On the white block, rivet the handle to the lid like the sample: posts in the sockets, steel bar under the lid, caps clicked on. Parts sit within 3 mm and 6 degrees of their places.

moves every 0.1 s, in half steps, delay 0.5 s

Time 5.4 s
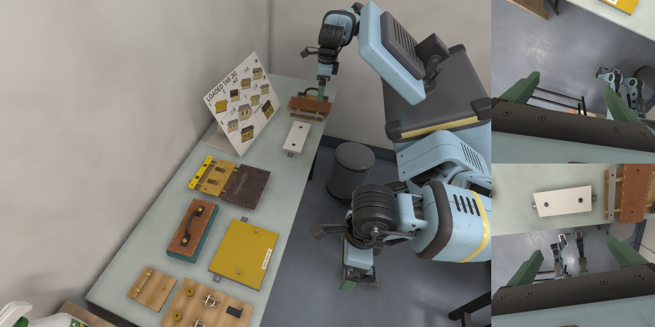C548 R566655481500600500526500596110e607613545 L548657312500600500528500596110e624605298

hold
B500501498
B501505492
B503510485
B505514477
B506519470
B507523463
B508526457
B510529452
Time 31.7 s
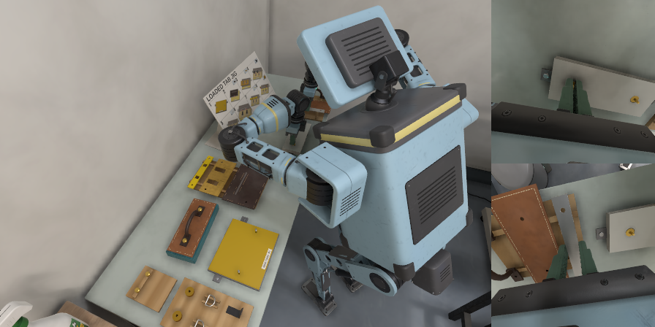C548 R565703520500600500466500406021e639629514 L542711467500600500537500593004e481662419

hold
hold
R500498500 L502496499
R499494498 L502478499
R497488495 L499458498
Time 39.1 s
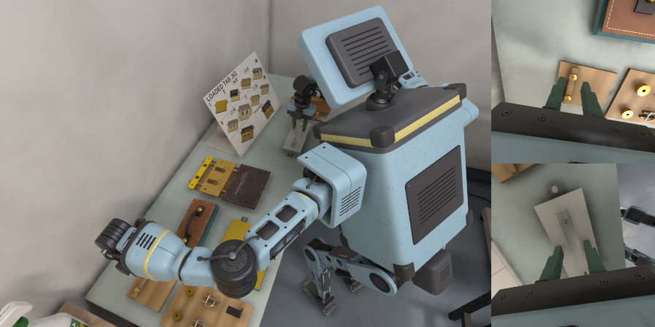C548 R552704490500600500583500445042e623630511 L412705329500600500591500459029e485646306

R536494591500562500500
R539496592500562500500e533496503
R536498588502562499500e523498502
R531500580502562499500e515502502
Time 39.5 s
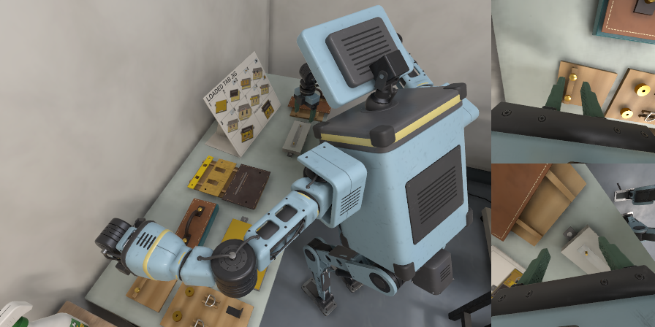C548 R560702510500600500549500413099e634630514 L412705329500600500591500459029e485646306

R525508562500558500500
R517516539500552500500
R508516521502538499500
R503512508502518499500
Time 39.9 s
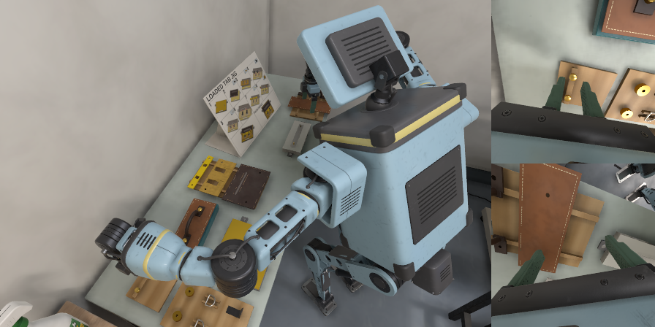C548 R568701529500600500505500400106e641630515 L412705329500600500591500459029e485646306

hold
hold
hold
R499522498
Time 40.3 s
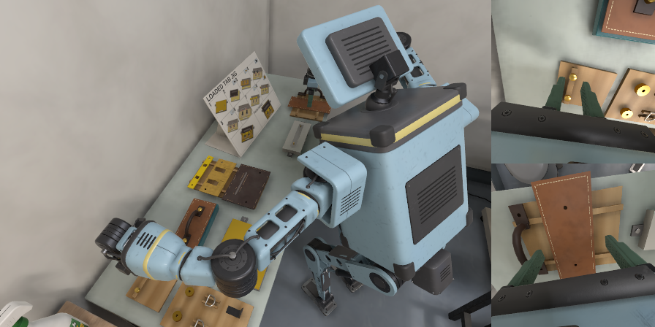C548 R572704538500600500468500405106e643632515 L412705329500600500591500459029e485646306

R499540498
R501538497
R500522500
R500512500
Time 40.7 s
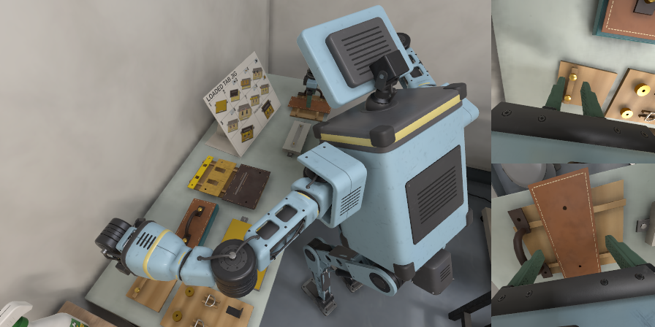C548 R572704539500600500466500406106e643632516 L412705329500600500591500459029e485646306

R500506500
hold
R500500500500500500460
R500500500500500500460
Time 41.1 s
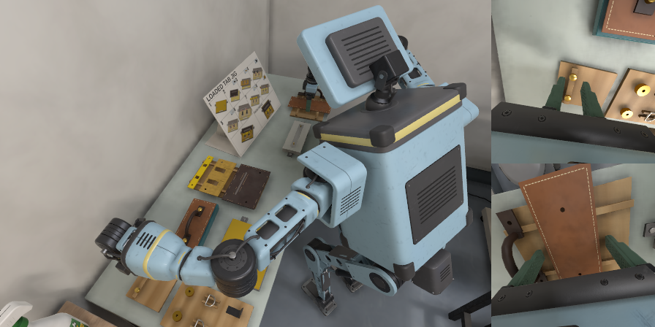C548 R572711538500600500466500406106e642636516 L412705329500600500591500459029e485646306

R500500500500500500460
R500500500500500500460
R500500500500500500490
R500500500500500500490
R500500500500500500490
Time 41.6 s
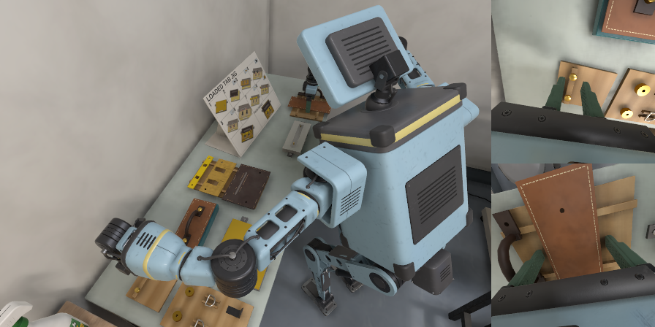C548 R572712538500600500466500406099e642636516 L412705329500600500591500459029e485646306

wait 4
R500488500
R498476497500498500500
R491464482500494500500
R484462460500486500500
R475468438500466500500
R469480425498446501500e484480493
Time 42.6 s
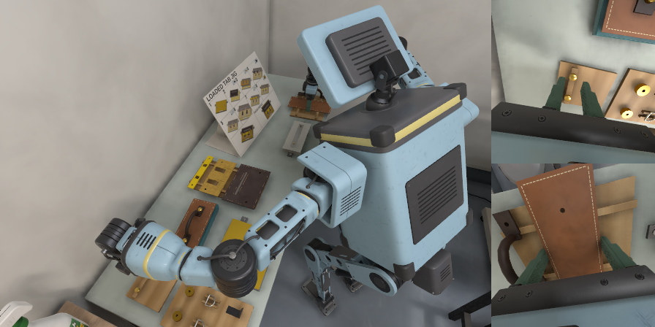C548 R572711538500600500466500406089e642636516 L412705329500600500591500459029e485646306

R466492420498436501500
R466496420500436500500
R467498417500436500500
R466496415498434501500
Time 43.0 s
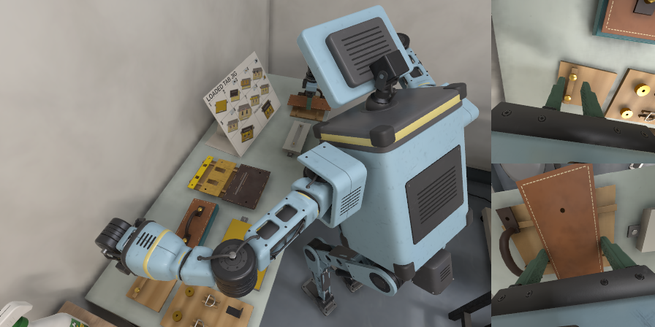C548 R568704531500600501479501402089e641632515 L412705329500600500591500459029e485646306

R466496415497434499500
R468496419499436498500
R466498420500436500500e457494487
R466500420498436501500e453496485
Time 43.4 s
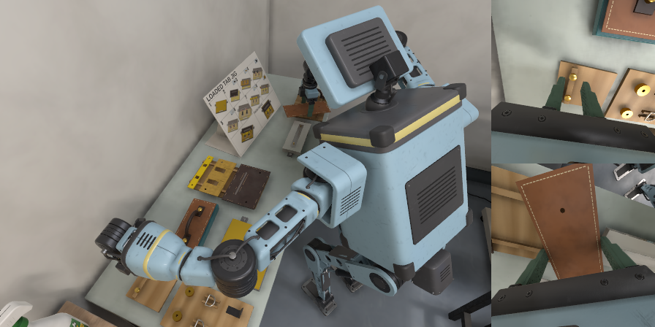C548 R561703513500600501526501403089e636630514 L412705329500600500591500459029e485647306

R471502428498438501500e455502485
R476506439500440500500
R483512458500458500500
R490516476498482501500
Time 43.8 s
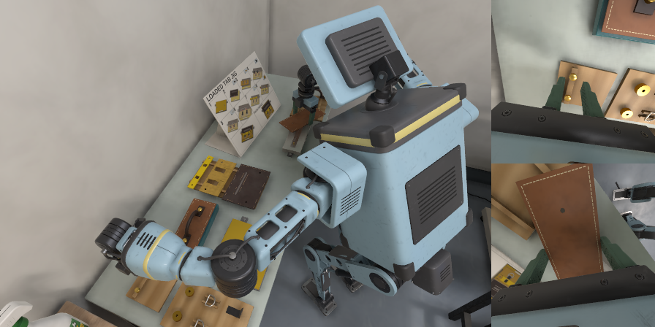C548 R554702495500600500569500427089e627629512 L412705329500600500591500459029e485646306

R496516490
R499512498
hold
hold
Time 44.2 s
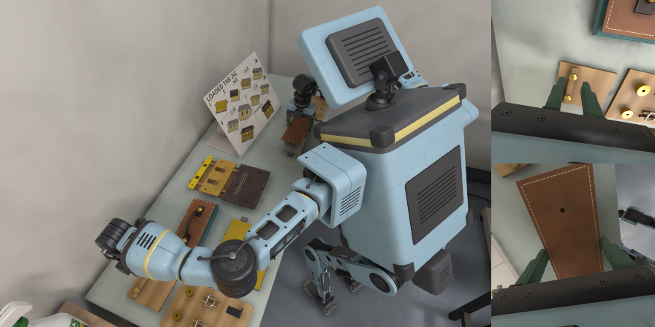C548 R549704482500600500592500461089e618631509 L412706329500600500591500459029e485647306

hold
R502504499
R502510499
R500514500
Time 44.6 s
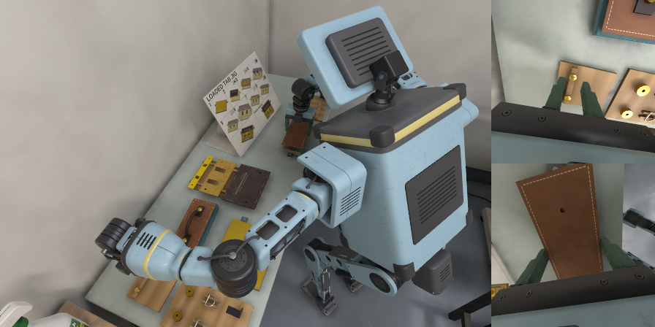C548 R548706481500600500593500463089e617632509 L412705329500600500591500459029e485647306

R500512500
R500510500
R500510500
R500512500
R500510500
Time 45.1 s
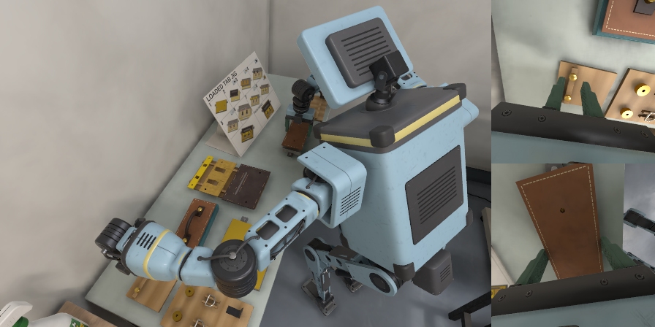C548 R548708481500600500593500462089e617633509 L412705329500600500591500459029e485647306

R500506500
hold
R500500500500500500500
hold
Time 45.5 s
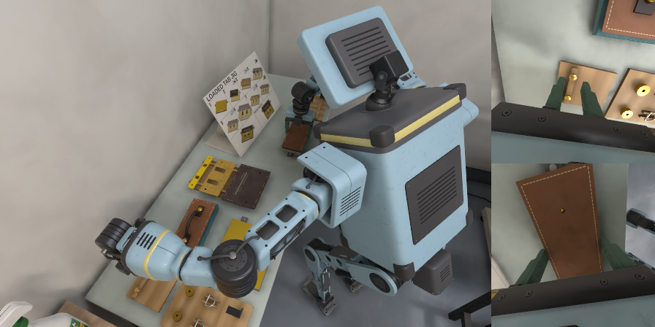C548 R548710481500600500593500462089e617635509 L412705329500600500591500459029e485647306

R499500498500500500515
hold
R500500500
hold
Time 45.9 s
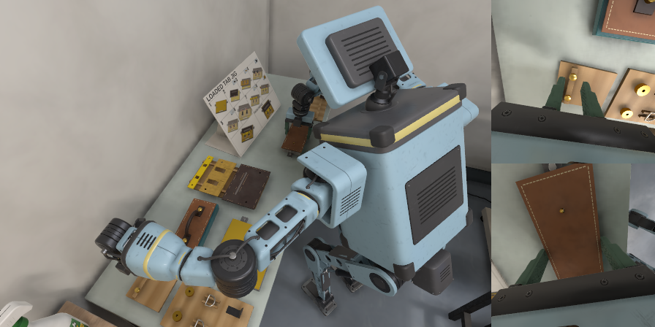C548 R548711481500600500593500462089e616635509 L412705329500600500591500459029e485647306

R501498502
R501484502
R504468510500502500500
R514458538500516500500
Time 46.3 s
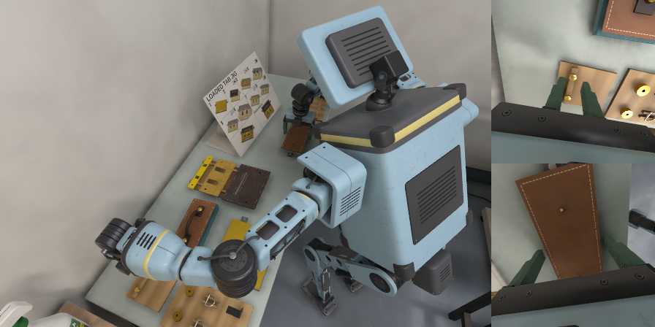C548 R548711481500600500593500462104e616635509 L412705329500600500591500459029e485647306

R527456570500530500460e553474514
R535464589500544500460e559480515
R538476599500552500460e558486513
R540482602499556498460
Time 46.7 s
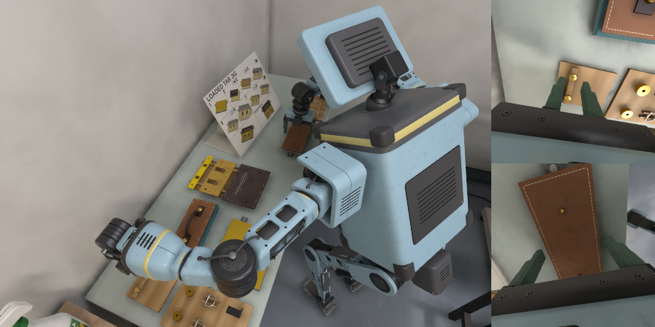C548 R549708482500600500592500462104e617633510 L412706329500600500591500459029e485647306

R540482602502556499466
R540482602502556499500
R540482602502554499500
R540482605500556500500
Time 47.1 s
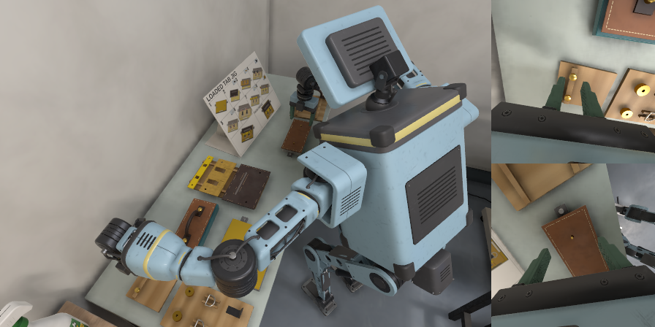C548 R555700499499600500577500436068e629629513 L412705329500600500591500459029e485647306

R540482602500556500500
R539482600502556499500e519496500
R539482600502556499500e509496499
R536486595502554499500
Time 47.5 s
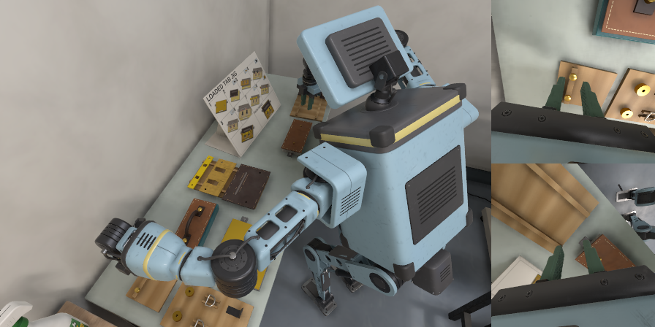C548 R564696521500600500545500411034e639629514 L412705329500600500591500459029e485647306

R534492585502554499500
R525502562502548499500
R516512540502540499500
R506514517500524500500
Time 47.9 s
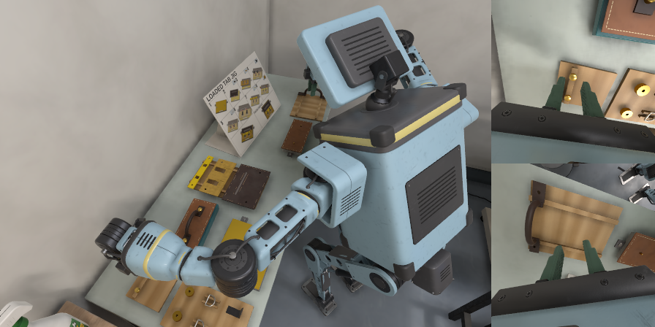C548 R573692543500600500504500400034e644629515 L412705329500600500591500459029e485646306

R500510504
hold
hold
hold
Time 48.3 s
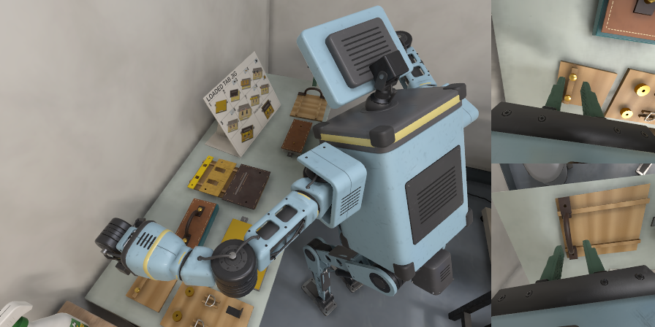C548 R578692557500600500469500405034e642631515 L412705329500600500591500459029e485647306

R500514500500498500500
R502528499500496500500 L500504500
R502538499 L501518502
R500538500 L501532502
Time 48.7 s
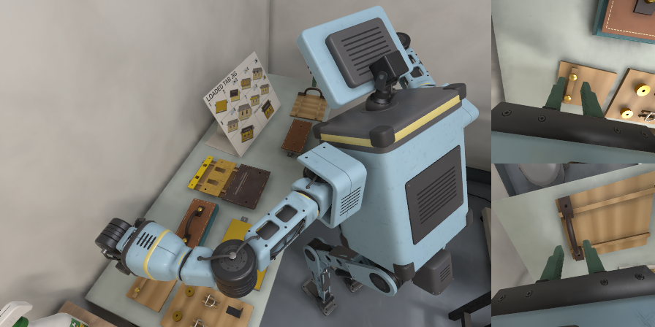C548 R578693558500600500465500406034e642632515 L412705329500600500591500459029e485647306

R500530500 L499532503
R500520500 L498522501
R500512500 L500512500
R500506500
